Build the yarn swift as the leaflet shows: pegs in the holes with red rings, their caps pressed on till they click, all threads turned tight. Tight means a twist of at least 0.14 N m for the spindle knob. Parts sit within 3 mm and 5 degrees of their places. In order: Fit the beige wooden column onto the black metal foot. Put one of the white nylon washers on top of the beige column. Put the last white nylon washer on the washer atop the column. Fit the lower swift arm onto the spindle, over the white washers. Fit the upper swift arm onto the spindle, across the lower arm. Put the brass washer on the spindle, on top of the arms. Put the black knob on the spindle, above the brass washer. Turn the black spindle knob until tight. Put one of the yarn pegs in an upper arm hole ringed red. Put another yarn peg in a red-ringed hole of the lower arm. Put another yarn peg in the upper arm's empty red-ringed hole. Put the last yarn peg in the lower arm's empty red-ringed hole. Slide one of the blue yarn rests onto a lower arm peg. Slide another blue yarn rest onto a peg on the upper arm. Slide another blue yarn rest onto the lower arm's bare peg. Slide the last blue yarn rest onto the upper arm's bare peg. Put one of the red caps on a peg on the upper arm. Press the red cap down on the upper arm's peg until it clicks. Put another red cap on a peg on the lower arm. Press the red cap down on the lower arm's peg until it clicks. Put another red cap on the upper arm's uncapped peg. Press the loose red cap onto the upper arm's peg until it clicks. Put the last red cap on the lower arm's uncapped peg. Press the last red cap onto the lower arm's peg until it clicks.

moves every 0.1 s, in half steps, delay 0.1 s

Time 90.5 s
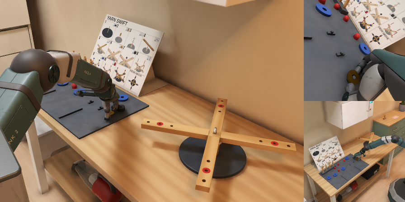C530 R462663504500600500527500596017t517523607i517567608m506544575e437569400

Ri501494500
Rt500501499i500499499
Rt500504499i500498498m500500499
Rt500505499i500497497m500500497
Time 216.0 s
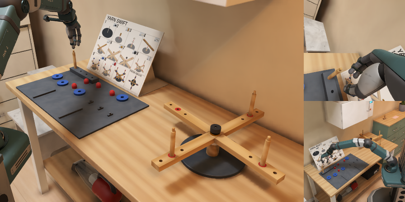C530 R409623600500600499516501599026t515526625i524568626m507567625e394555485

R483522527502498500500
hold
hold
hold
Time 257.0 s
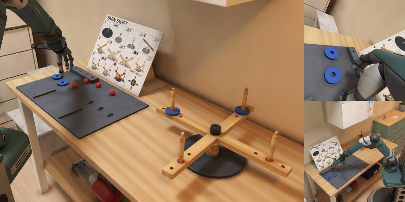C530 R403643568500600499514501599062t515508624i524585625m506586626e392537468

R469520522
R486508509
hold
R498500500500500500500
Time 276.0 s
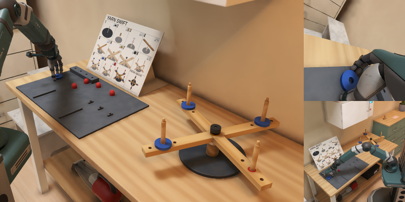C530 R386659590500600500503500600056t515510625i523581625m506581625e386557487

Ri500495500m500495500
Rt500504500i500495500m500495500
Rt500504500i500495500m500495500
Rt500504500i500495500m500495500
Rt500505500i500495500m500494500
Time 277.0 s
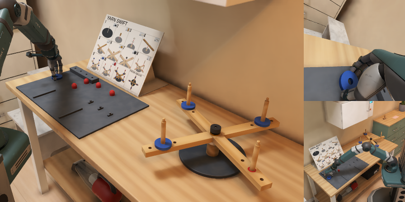C530 R386659590500600500503500600045t515514625i524573625m506575626e386557487

R515468485500504500500
R534464466500506500500t501507499
R553468445500510500500
R565472433500512500500
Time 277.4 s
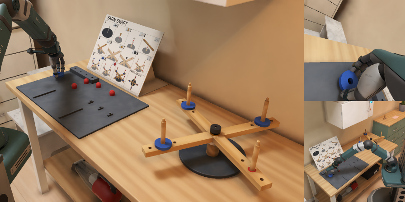C530 R392653584500600501507499600044t515514624i524573625m506574625e388551483

R572476428500514500500
R574478424498516500500
R576478424498516500500
R578478424498516500500
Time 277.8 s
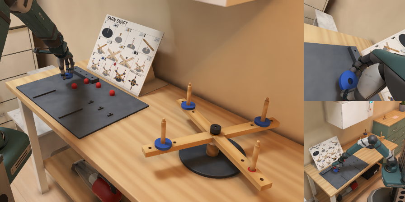C530 R407647568500600501518499598044t515514624i524573625m506574625e393541473

R578480424498516500500
R578480424498518500500
R578480424500518500500
R578480424500520500500
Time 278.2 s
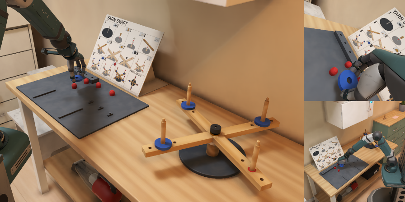C530 R422643552500600501531499595043t515515624i524573625m506572625e397533461

R580478422498520500500i499495500m500499500
R580478422498520500500
R580480422498522500500
R580480424498522500500
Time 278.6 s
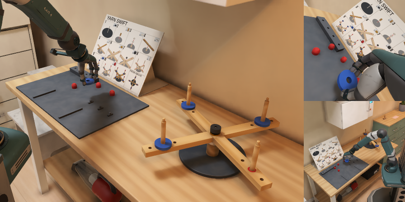C530 R436639537500600501543499590043t515515624i524573626m506572625e399528450

R580478422500522498500
R580478422500524498500
R582478420498524500500
R582480420498524500500
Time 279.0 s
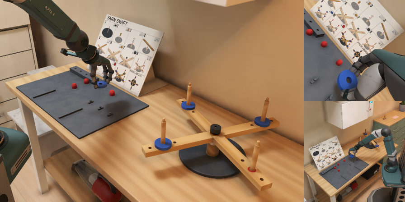C530 R454634519500600501560499580043t515515624i524573626m506572625e400525440

R580480420500524500500
R580480420500526500500
R582478420498526500500
R582478420498524500500
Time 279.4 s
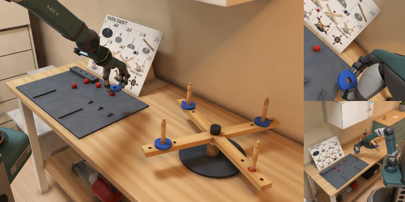C530 R470630503500600501574500567043t515515624i524573626m506572625e400523433

R582478418498524498500
R582478418500524498500
R582478418500524498500
R580478418500524500500
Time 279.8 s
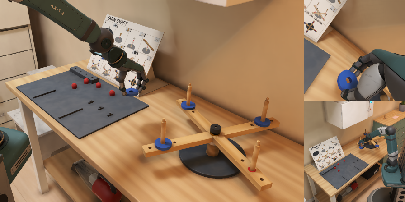C530 R486625486500600501585500553043t515515624i524573626m506572625e402523429

R580478418498524500500
R580478418498522500500
R580478418500522498500
R578480418500522498500
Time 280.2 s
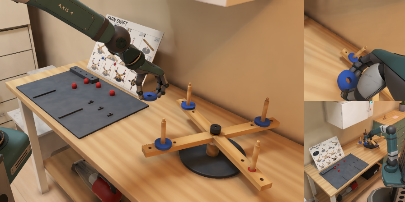C530 R502621470500600500593500537043t515515624i524573626m506572625e406523427

R578478416500520498500
R580480416498520500500
R580478418498518500500
R578478418500518498500
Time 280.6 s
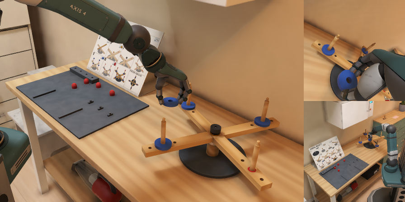C530 R517617455500600500597500524043t515515624i524573626m506572625e413525425

R576478418500518498500
R576480418500516500500
R576480420500516500500
R574480420500514498500
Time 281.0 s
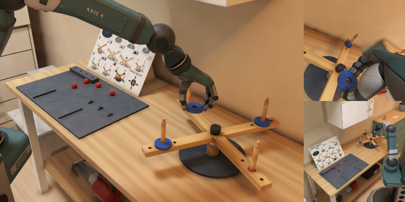C530 R535612437499600500600501510043t515515624i524573626m506572625e422529422

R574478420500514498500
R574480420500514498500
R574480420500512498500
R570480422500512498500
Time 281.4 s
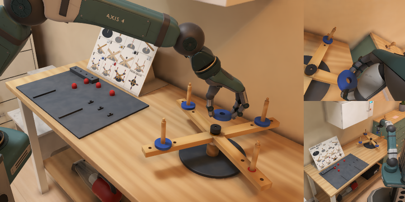C530 R551607420500600500600500499043t515515624i524573626m506572625e434536418

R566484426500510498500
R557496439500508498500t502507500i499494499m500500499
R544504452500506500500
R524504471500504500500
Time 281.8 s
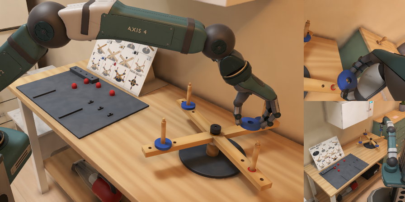C530 R564605406500600500600500492043t516515624i524573626m506572625e446547412

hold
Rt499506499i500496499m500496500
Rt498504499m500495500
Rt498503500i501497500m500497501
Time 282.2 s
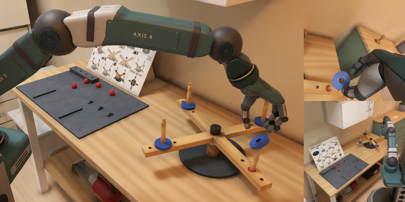C530 R566605404500600500600500490031t517522624i523567625m506570624e449551411

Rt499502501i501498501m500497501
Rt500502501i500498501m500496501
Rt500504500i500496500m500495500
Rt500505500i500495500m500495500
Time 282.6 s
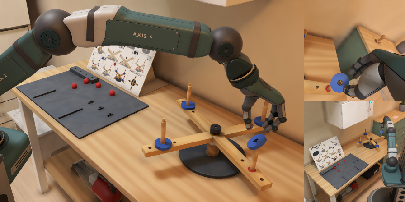C530 R566605404500600500600500490025t515525624i524565626m506566625e449551411

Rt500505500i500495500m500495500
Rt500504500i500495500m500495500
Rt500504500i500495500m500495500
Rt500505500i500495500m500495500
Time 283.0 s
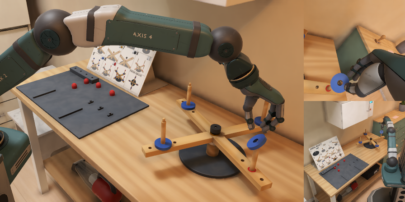C530 R566605404500600500600500490013t515531624i524558625m506559625e449551411

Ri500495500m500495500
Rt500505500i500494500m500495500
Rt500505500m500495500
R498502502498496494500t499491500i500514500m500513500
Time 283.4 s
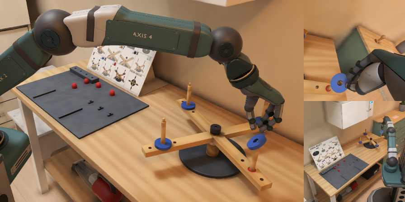C530 R566605404500600500600500490002t516536624i524552626m506553626e449551411

R494506504491490484500t499477500i500527500m500523500
R488508507485484475500t500469500i502534500m500534500
R486510509482484471500i499523500
R486510509484486471500i499513499
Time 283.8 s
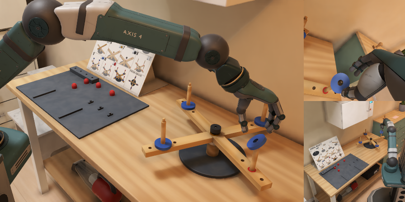C530 R565607404514599493599486499052t515513625i525581626m506580626e444545412

R488510509484488469500
R488512509484490469500
R486512509486490469500
R486512509486492469500
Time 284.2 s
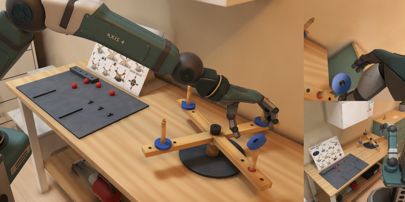C530 R564609406537591484593464511068t515505625i524588626m506588626e436538413

R486514509486494467500
R490512507489496473500
R496506502495498486500
R500502500
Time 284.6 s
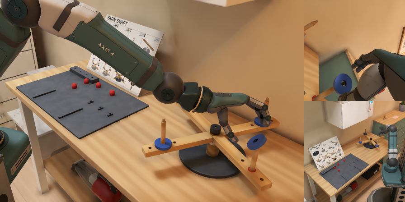C530 R562611407556580478583447519068t515505625i524589625m506588626e434536414

R500500500500500500500
hold
hold
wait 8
R506512498496498494500t500503500i500499500m500499500
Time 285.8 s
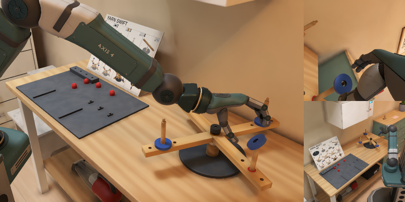C530 R562611407556580478582447519068t515505625i524589625m506588626e434536414

R512522495491498490500t500512500i500494500m500494499
R518526493494498492500t500504500i500498500m500498499
R518524493496500494500t500515499i500492500m500492499
R514520493t500497500i500499500m500500501
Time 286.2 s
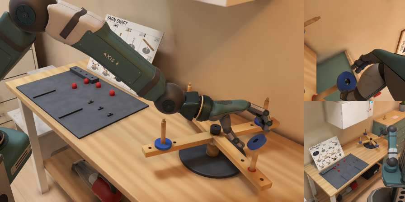C530 R565615406561576475579443522058t515512625i524585625m506585625e437539414

R512516495m500500501
R508508498
hold
hold
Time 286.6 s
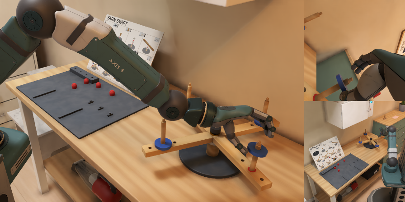C530 R567618405561575475579443522059t515510625i524584625m506584626e441542413

R498500500
hold
hold
hold
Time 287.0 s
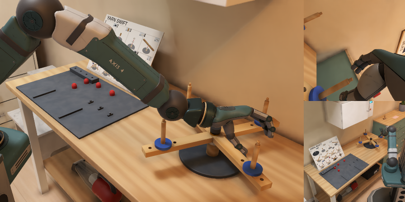C530 R567618405561575475579443522059t515510625i524584625m506584626e441542413

R496486502504500508500
R494472504509502518500
R492470506511502525500
R494474506512504531500
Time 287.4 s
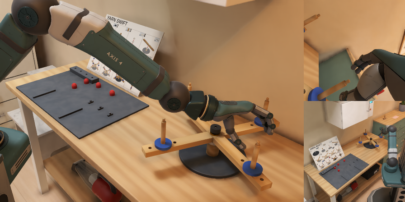C530 R566615405556579477583447520059t515509625i524584625m506584626e439540413

R494478508514504533500
R495478512514506531500
R493482514516506531500
R493484516516508531500
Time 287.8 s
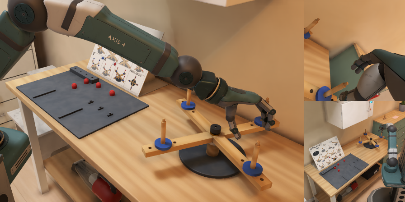C530 R564610408533593485594469512059t515509625i524584625m506584626e437539414

R495486516516510529500
R495488516516510529500
R495488516516512529500
R495490514515514525500
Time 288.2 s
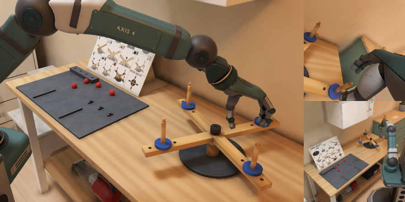C530 R561608412510599495599490502059t515509625i524584625m506584626e440541414

R494494508509510516500
hold
hold
R500500500500500500500
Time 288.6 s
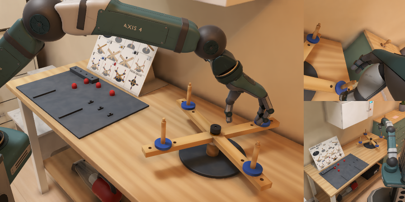C530 R560607414500600500600500496059t515509625i524584625m506584626e443544415

Ri500501500
Rt500497500i499504500m500495498
Rt500491501i497511501m499481489
Rt500484500i495516500m499463468
Rt500482498i494514499m500467460
Ri494510497m501481463
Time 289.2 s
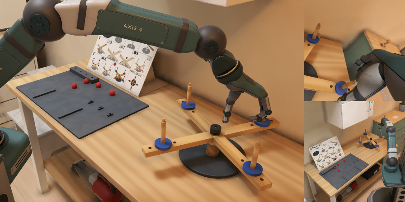C530 R560607414500600500600500496064t515497625i520598626m505554604e443544415

Rm501495479
hold
Rm500500497
R500498502t500505501i500498500
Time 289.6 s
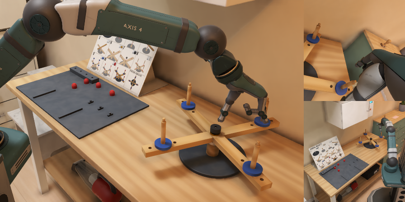C530 R560607414500600500600500496069t515488623i515601625m506544576e443544415

R487496519500496500500t500516501i500489500m500500499
R468492542500494500500t500516501
R451498561500490500500t500513500i500493499
R442512575500488500500t500512500i500492499
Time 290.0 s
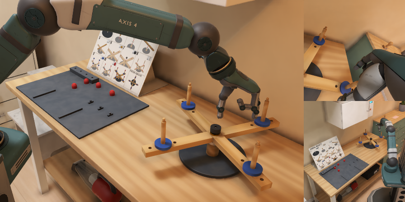C530 R556606419501600500600499499048t515503624i515590626m506544575e440541416

R438522581500486500500t500513500i500488500
R438522583500484500500t500512500i500488500
R438522583500484502500t500510500i500488500
R438524583500484502500t500509500i500490500
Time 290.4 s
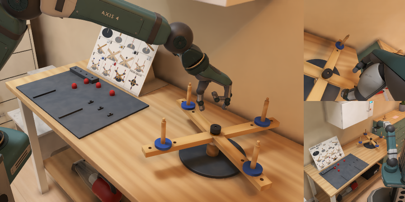C530 R543610436501600500599499510029t515517624i515578625m506544575e430534421

R438526583500484502500t500503499i500494499m500500499
R436526585500484502500t500499500i500498500m500500499
R436524585500484500500t500503499i500495499
R436524585500482500500t501514497i502485497m500500498
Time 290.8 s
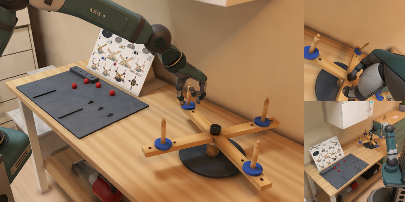C530 R529616454500600500597500522021t515521624i515571625m506544574e423530425

R436524585500482500500t500501500i500499500m500500501
R438524585500482502500t501508499i501493499m500500499
R436524585500482502500t499495502i498508502m500500502
R436526585500480500500i499505501m500500501
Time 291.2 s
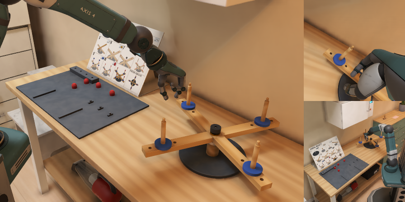C530 R516621471500600500593500536009t516529623i516563624m506544573e417528429

R436524585500480500500
R436524585500480500500
R436524585500480500500t500499500
R434524586500480500500
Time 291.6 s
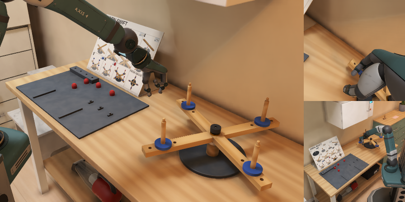C530 R502627489501600500587499550016t515525625i515569625m506544574e414527434

R434524586500480502500
R434524586500480502500
R434526586502480500500
R434526586502478500500
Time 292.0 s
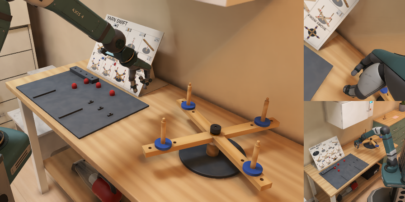C530 R489632506500600500578500563016t515525624i515569625m506544574e413528439

R434524586500478500500
R434524586500480500500
R434524586502480500500
R434524584502480500500
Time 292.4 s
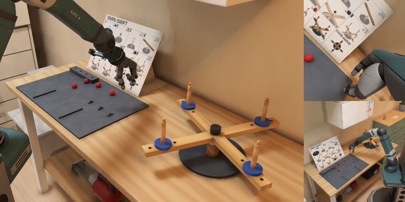C530 R476637524500600500567500574016t515525624i515569625m506544574e412530447

R434526582500482500500
R438526579500482502500
R446528569500484500500
R457530554502488500500
